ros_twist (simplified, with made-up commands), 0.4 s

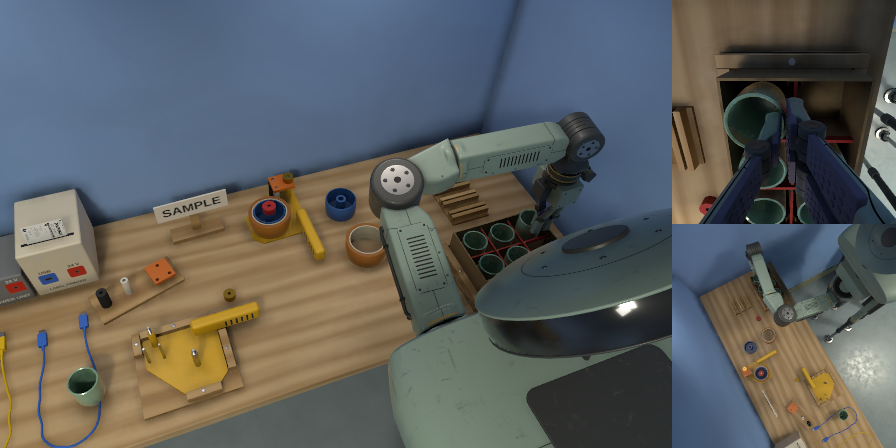R 547 -375 111, 0 0 -100, -100 0 0, 4. Base. Camera -33 351 1031, 60 -25 -76, -36 -93 3

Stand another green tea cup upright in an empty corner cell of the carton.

twist: {linear: {x: 0.000, y: 0.000, z: -0.047}, angular: {x: 0.00, y: 0.00, z: 0.00}}
gripper: {position: 0.000}
cmd_vel: {linear: {x: 0.000, y: 0.000}, angular: {z: 0.000}}
